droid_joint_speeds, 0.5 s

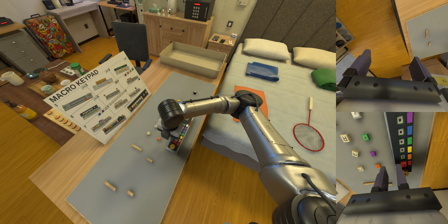R joints 72 42 -73 126 81 -102 139, 407 -152 90, 0 0 -100, -85 -53 0, 22. L joints 159 74 -129 117 118 -108 41, 351 407 337, 0 0 -100, 0 -100 0, 94. Torso joints 281. Base. Head -30 54. Camera 223 -37 571, 51 -29 -81, -50 -87 0

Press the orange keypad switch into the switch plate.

[-0.04, -0.20, -0.11, -0.32, -0.16, 0.12, -0.12, 0.76, 0.00, 0.00, 0.00, 0.00, 0.00, 0.00, 0.00, 0.00, 0.001, 0.000, 0.000, 0.000, 0.00, 0.00]
